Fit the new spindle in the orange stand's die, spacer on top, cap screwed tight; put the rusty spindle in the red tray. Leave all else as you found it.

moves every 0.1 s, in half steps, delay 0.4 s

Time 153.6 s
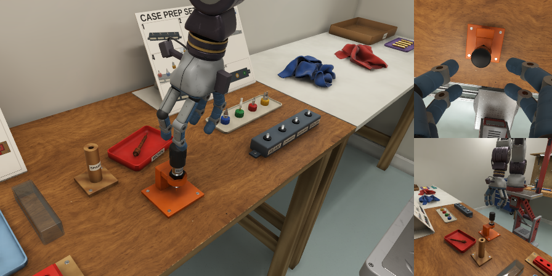C535 R496579373485599507559504581061t518461647i518538647m482538647r482462647e551436349

R505496497
hold
hold
hold
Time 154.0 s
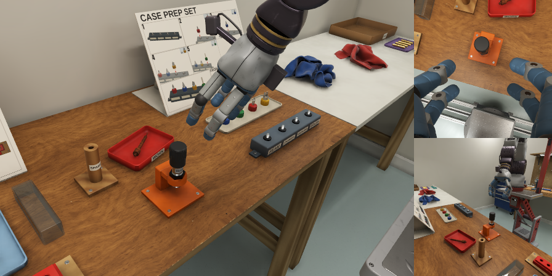C535 R505569369462591516548504588066t518459647i518541647m482540647r482459647e568427342

hold
hold
hold
hold
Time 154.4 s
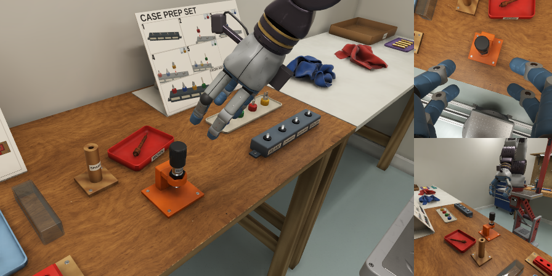C535 R506569369461591517547504588066t518459647i518541647m482540647r482459647e569427342

hold
hold
hold
hold
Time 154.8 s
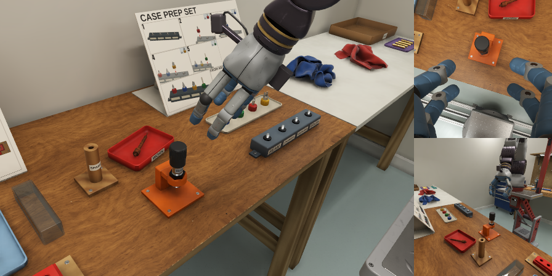C535 R506569369461591516547504588066t518459647i518541647m482540647r482459647e569427342

done
